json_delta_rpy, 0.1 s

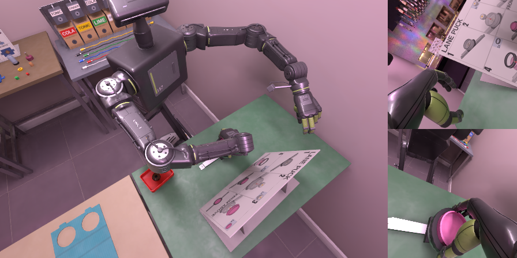R 436 -9 70, 1 -1 -100, -81 59 -1, 96, tips 14 -9 124, 22 104 125, 4 104 125, -13 101 122, -28 99 105. L 668 197 197, 40 -1 -92, -62 73 -28, 50, tips 15 -14 124, 24 -78 125, 6 -79 126, -10 -40 66, -21 -39 59. Base. Camera 627 -401 870, -38 39 -83, 78 63 -6

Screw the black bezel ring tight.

{"right": {"position": {"x": -0.6, "y": 1.3, "z": -0.2}, "rotation": {"roll": 0.1, "pitch": -0.1, "yaw": -12.2}, "grip": 0.86}, "left": {"position": {"x": -0.4, "y": -0.1, "z": 0.3}}}
